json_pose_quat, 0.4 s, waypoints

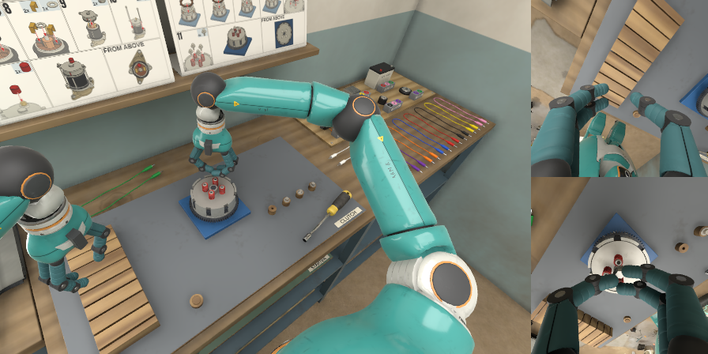R 590 -114 148, -1 0 -100, -69 -73 1, 0, tips 0 -10 130, 12 11 132, -12 3 128. L 479 208 185, 0 0 -100, 50 -87 0, 30, tips 0 24 145, 12 -23 147, -12 -23 147. Base. Camera 130 133 692, 50 -47 -73, -60 -79 9
{"right": {"position": [0.590, -0.114, 0.148], "rotation": [0.004, 0.929, -0.370, -0.005], "gripper": 0.000, "thumb": [0.000, -0.010, 0.130], "index": [0.012, 0.011, 0.132], "middle": [-0.012, 0.003, 0.128]}, "left": {"position": [0.479, 0.208, 0.185], "rotation": [0.001, -0.967, -0.257, 0.002], "gripper": 0.030, "thumb": [0.000, 0.024, 0.145], "index": [0.012, -0.023, 0.147], "middle": [-0.012, -0.023, 0.147]}, "base": [0.000, 0.000, 0.000]}

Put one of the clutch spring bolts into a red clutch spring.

{"right": {"position": [0.590, -0.114, 0.145], "rotation": [0.002, 0.929, -0.370, -0.003], "thumb": [0.000, -0.005, 0.126], "index": [0.012, 0.002, 0.127], "middle": [-0.012, 0.003, 0.129]}, "left": {"rotation": [0.002, -0.966, -0.257, 0.001], "index": [0.012, -0.022, 0.147]}}
